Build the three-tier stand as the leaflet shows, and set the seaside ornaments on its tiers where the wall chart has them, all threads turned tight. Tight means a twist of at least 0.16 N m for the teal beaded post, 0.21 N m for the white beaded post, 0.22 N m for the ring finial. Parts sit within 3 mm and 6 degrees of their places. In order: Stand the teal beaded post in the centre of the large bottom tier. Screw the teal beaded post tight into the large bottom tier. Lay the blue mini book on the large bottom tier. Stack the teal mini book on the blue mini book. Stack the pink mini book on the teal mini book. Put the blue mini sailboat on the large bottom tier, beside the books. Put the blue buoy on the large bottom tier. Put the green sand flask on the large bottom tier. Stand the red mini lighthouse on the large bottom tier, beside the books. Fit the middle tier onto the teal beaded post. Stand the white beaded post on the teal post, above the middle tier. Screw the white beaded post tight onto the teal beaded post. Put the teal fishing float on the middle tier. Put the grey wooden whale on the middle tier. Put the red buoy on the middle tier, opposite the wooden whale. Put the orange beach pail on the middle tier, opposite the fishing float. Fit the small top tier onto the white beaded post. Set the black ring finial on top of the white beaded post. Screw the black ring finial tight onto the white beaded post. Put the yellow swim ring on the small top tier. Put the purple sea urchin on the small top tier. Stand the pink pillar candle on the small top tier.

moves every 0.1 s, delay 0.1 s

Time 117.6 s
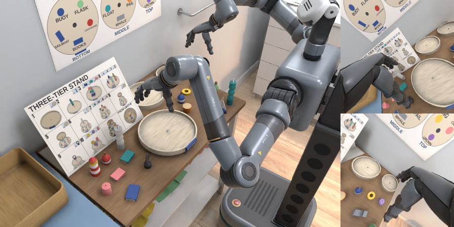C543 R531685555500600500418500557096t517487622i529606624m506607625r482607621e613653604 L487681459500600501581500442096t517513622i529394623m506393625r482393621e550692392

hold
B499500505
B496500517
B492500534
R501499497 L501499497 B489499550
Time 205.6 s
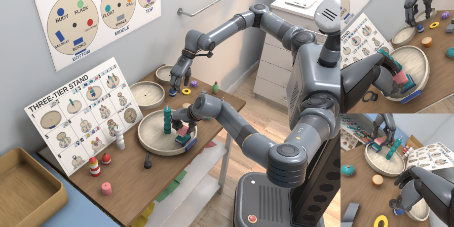C543 R511724535499600499434499425043t517517624i526577624m506577624r487540567e602669602 L512726470501600501578500438031t517477624i526429625m506430625r487458557e572661374

L500514499501502499500
L500514499501502499500
L500509500t500492499i500504500m500504499r500499499
L500504500t500497500i500501500m500501500r500500499
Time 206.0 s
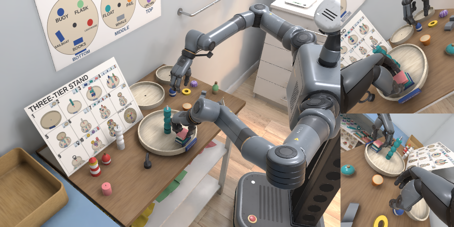C543 R511724535499600499434499425043t517517624i526577624m506577624r487540567e602669602 L512731469502600502577500436031t517477624i526429625m506430625r487458557e572663374

Lt500501500i500499500m500499500r500501500
Li500498500m500498500r500501501
Lt500502500i500498500m500498500
Lt500502500i500498500m500497500
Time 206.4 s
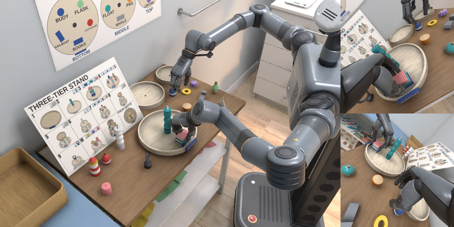C543 R511724535499600499434499425043t517517624i526577624m506577624r487540567e602669602 L512732469502600502577500436035t516479624i526428625m506428625r487458557e572664374

Lt500504500i500496500m500496500
Li500497500r500501503
Lr500501505
Lr500501506
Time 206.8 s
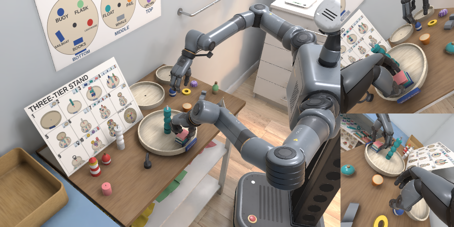C543 R511724535499600499434499425043t517517624i526577624m506577624r487540567e602669602 L512732469502600502577500436042t516482624i526424625m506424625r487459560e572664374

Lr500500506
Lr500500504
hold
Lr500500501
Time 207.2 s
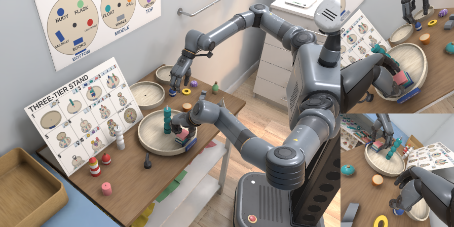C543 R511724535499600499434499425043t517517624i526577624m506577624r487540567e602669602 L512732469502600502577500436042t516483624i526424625m506424625r487460566e572664374

hold
L501498500
L501487500
L501477501500501500500t500497500i500503500m500503500
L508478508500508501500t501496500i500502500m500502500
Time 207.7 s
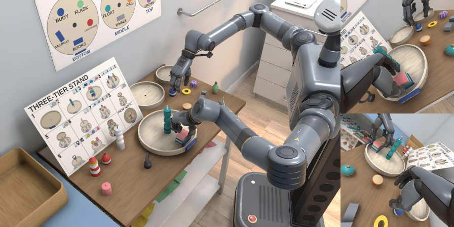C543 R511724535499600499434499425043t517517624i526577624m506577624r487540567e602669602 L512727469502600503576500436041t516482624i526425625m506424625r487460566e573661374

L516486517499516502500t501492499i500504499m500504499r500500498
L522491525499523503500t500498500i500501500m500501500r500500501
L527494530500528503500t500501500m500501500r500500501
L529495532500530504500e488495511
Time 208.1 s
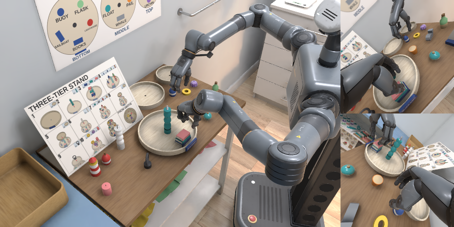C543 R511724535499600499434499425043t517517624i526577624m506577624r487540567e602669602 L521722479498600502552502415034t517478624i526427625m506427625r487460567e571660376

L530495532499530504500e485497513
L530495532499530504500e482500517
L530496532500530503500e481501519
L529495532500530503500
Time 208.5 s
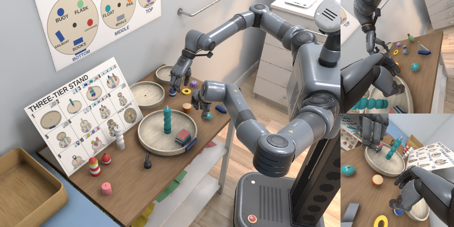C543 R511724535499600499434499425043t517517624i526577624m506577624r487540567e602669602 L534720494493600503509504400036t517479624i526427625m506427624r487459567e563659383

L529495532500530503500
L529495532500530504500
L529496531500530504500
L529499531500530504500
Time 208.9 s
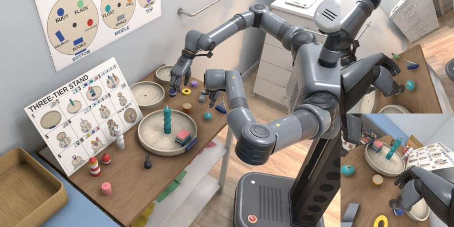C543 R511724535499600499434499425043t517517624i526577624m506577624r487540567e602669602 L547718508489599507464502407036t517479624i526427625m506427624r487459567e554662395

L528502531500530503500
L524504526501525502500e484509535
L518504520501519502500e490505525
L510503510501511501500
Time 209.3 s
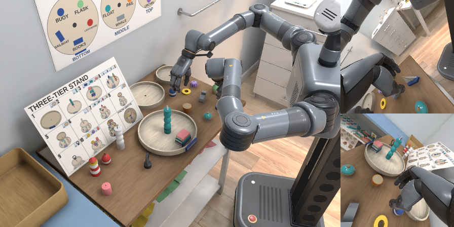C543 R511724536499600499434499425043t517517624i526577624m506577624r487540567e602669602 L558720520489599512430501429036t517479624i526427625m506427624r487459567e546665410

L504501503
hold
hold
L500516500
